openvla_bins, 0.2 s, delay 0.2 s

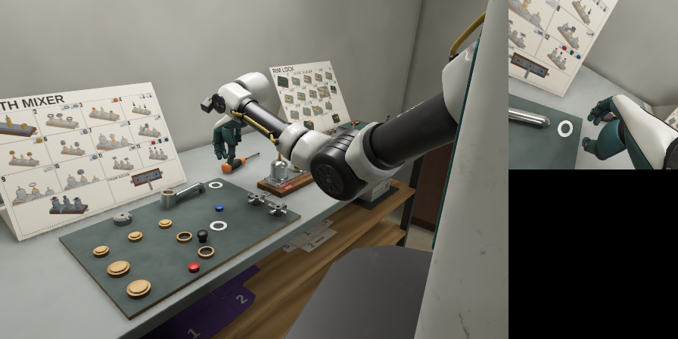R -77 -34 947, -2 92 39, -51 -35 79, 30, tips 15 24 124, 24 69 125, 6 69 125, -10 40 66, -21 39 60. Base. Camera 434, 2 -92 -39

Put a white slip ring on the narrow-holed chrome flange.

124 136 130 128 128 128 81 128 128 128 128 128 128 128 128 128 128 128 128 128 128 128 128 128 128
